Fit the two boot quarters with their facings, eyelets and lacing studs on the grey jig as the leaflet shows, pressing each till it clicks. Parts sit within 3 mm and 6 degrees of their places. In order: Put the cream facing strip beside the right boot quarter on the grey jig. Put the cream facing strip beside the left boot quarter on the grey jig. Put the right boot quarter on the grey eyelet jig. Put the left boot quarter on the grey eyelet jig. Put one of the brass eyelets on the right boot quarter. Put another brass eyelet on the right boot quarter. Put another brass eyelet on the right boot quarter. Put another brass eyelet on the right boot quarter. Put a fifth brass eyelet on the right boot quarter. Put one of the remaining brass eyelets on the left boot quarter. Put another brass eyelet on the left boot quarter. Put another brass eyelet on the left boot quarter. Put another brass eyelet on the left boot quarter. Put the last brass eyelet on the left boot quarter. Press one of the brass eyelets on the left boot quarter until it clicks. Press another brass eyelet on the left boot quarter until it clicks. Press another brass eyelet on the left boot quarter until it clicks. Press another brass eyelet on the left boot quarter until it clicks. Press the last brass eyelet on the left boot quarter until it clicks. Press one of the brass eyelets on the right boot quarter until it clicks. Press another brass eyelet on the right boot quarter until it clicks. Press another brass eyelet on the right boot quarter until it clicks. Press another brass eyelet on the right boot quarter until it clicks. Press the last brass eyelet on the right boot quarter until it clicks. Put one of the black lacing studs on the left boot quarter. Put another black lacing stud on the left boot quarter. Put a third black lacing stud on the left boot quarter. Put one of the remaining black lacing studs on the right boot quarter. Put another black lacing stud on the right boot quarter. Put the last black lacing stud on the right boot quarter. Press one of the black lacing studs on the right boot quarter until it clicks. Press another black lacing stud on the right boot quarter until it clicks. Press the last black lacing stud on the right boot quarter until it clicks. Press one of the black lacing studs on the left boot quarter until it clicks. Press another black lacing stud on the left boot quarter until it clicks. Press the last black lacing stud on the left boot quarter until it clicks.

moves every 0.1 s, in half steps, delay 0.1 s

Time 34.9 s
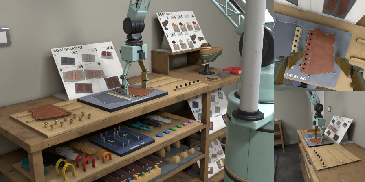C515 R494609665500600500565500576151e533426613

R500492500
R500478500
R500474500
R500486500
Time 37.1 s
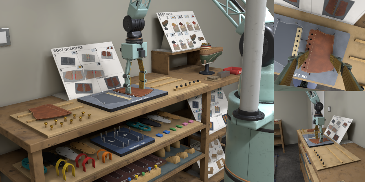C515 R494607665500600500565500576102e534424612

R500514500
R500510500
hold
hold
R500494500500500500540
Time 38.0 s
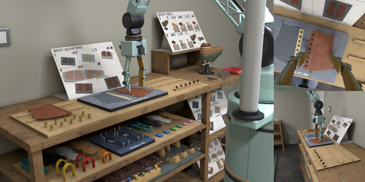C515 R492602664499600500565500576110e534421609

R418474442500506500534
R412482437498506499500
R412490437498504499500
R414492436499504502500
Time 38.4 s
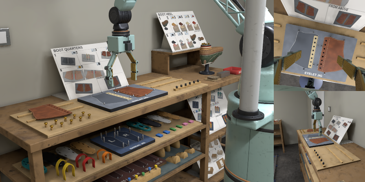C515 R476595652500600501568499573158e526418598

R414494436499506502500
R414494436497506501500
R412498437497506503500
R412498437498504504500
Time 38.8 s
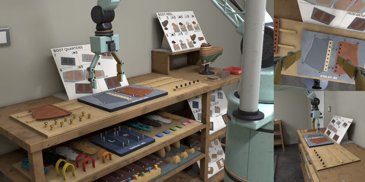C515 R457594638502600501571498570158e515420588

R413500438498504504500
R413502438498506504500
R414504436498506504500
R412504436499506502500
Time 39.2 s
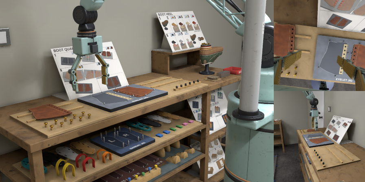C515 R438594624501600501574499567158e505423580

R412504437499506502500
R413510438498504504500
R413512438498504504500
R413514438498506504500
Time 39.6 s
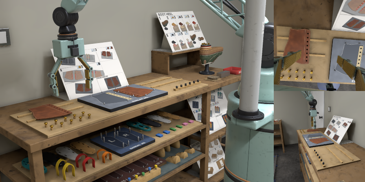C515 R419595610501600501577498564158e494429571

R415518439498506504500
R424522445498504504500
R435530454498504504500
R460536472
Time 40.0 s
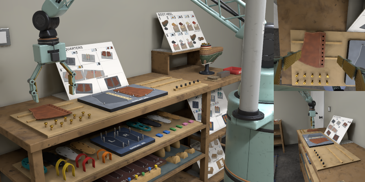C515 R401598597502600501580498560158e483437563

R483538488
R496530500
R499520502
hold
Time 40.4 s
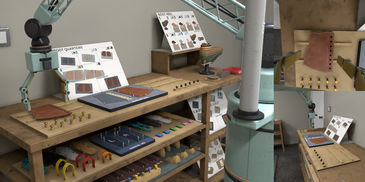C515 R395606593501600500581499559158e478444562

hold
hold
hold
R500512500
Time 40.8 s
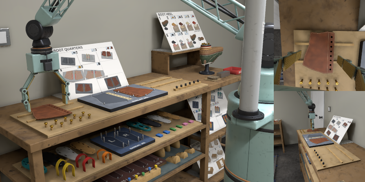C515 R395607593500600500580500559158e478444562

R500524500
R500526500
R502518501
R500510500
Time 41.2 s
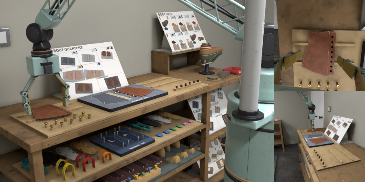C515 R395610593500600500580500559158e477446563

hold
R500500500
hold
R500500500500500500478
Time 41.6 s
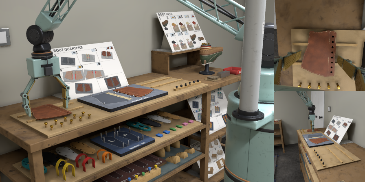C515 R395612593500600500580500559158e476447563

R500500500
hold
hold
hold
hold
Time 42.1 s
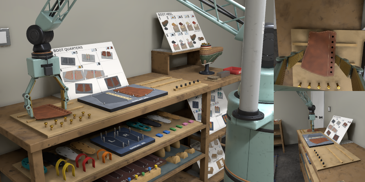C515 R395612593500600500580500559143e476447563

hold
hold
R500484500
R504466502
R521452511
